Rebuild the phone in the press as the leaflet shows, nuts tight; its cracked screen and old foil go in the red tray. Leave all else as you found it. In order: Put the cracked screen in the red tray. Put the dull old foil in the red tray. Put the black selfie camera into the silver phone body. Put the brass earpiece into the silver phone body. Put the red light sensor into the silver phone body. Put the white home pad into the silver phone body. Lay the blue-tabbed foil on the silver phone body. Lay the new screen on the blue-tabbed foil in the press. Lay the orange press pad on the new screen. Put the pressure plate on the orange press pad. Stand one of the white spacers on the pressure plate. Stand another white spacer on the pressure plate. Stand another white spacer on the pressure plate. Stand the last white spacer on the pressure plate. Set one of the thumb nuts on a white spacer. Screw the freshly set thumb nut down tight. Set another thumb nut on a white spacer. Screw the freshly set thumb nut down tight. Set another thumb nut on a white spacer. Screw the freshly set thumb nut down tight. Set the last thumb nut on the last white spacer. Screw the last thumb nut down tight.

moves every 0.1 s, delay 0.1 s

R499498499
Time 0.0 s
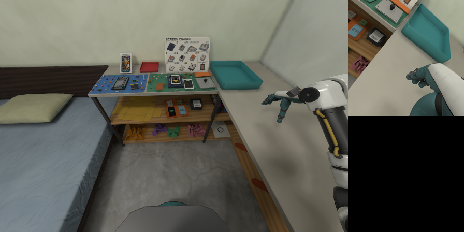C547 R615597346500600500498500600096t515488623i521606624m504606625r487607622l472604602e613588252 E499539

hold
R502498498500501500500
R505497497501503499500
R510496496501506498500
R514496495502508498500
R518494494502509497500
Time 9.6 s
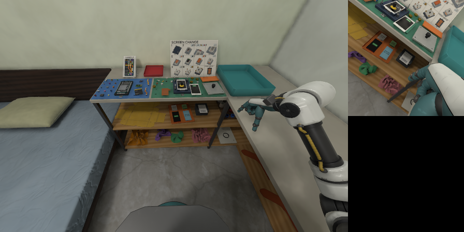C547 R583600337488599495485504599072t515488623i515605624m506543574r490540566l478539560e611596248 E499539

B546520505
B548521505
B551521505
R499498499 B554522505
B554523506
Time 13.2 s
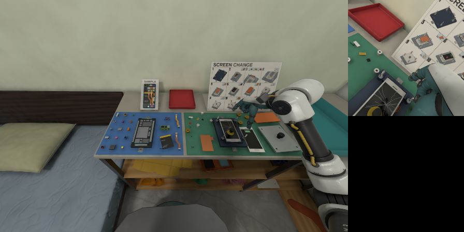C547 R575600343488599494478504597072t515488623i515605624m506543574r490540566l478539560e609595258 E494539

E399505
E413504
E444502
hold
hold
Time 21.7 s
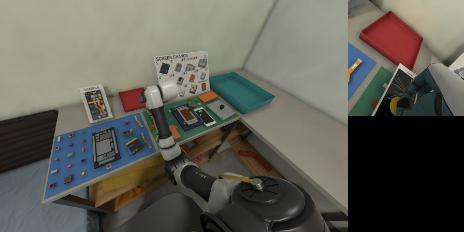C547 R483615364500600500455500589005t515533624i516559625m506545563r490543556l478542550e511620288 E468540

hold
hold
hold
hold
R493498506
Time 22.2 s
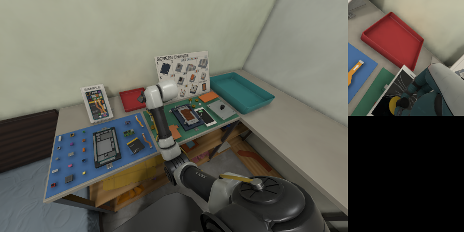C547 R483615365500600500455500589005t517532624i516559625m506545563r490543556l478542550e512620288 E468540

R486499516
R477499530t500521493
R470500540
R465500545
R464500546
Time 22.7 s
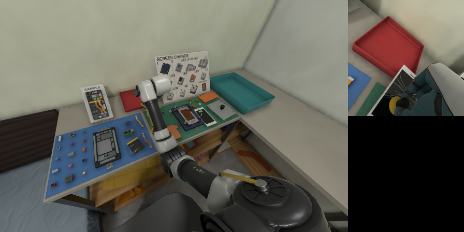C547 R475616376500600499455501589005t517533624i516559625m506545563r490543556l478542550e507613295 E468540

R466499544501500501500
R469499540
R475499533
R481498525
R488498515
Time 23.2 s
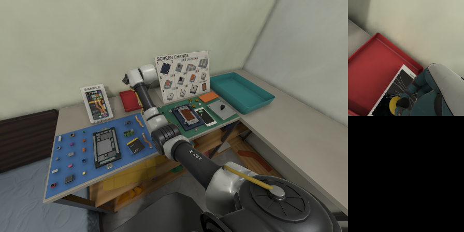C547 R459617398500600499454501589005t517533624i516559625m506545563r490543556l478542550e499594307 E468540

R495498506
hold
hold
hold
R500501500
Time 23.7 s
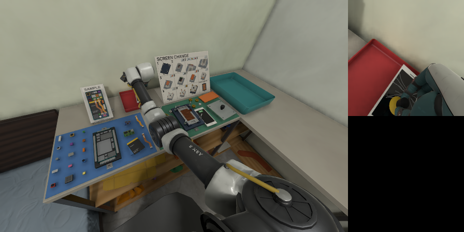C547 R456617402500600500455500589005t517533624i516559625m506545563r490543556l478542550e498588310 E468540

R500506501
R500512500
R500516499
R500514498
R500509498
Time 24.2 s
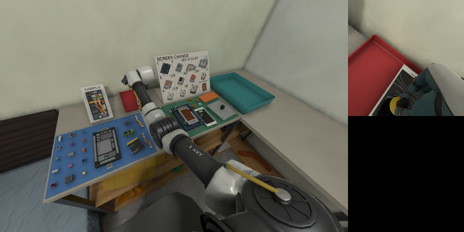C547 R456622403500600500455500589005t516532624i516559625m506545563r490543556l478542550e498589310 E468540

R500507498t500521492
hold
hold
hold
R500499499500500500500
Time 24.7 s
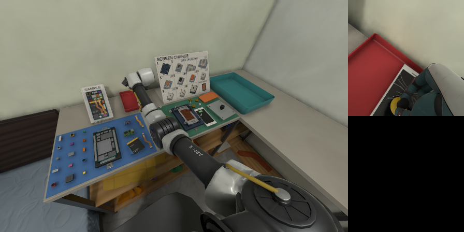C547 R455623404499600501455499589005t516532624i516558625m506545563r490543556l478542550e498589310 E468540

hold
hold
hold
hold
R500498498500500500500
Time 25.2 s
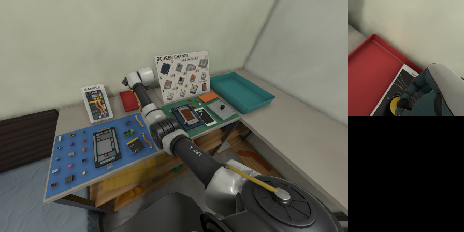C547 R456623404499600501455499589005t516532624i516558625m506545563r490543556l478542550e498589310 E468540

hold
hold
hold
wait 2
Rt501515495i502486495
Rt500505499i500496499
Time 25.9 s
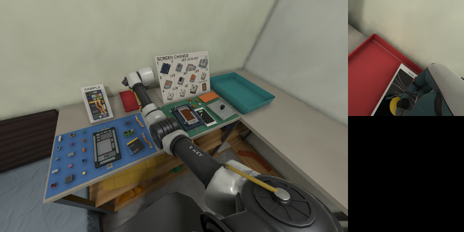C547 R456623403499600501455499589005t515532624i516559625m506545563r490543556l478542550e498590309 E468540

Rt500499500i500501500
Rt500496500i500503500
Rt500495500i500506500m500500501
Rt500490500i499511499m500498504r500499502l500499501
Rt500494500i499509500m500499507r500498506l501498505
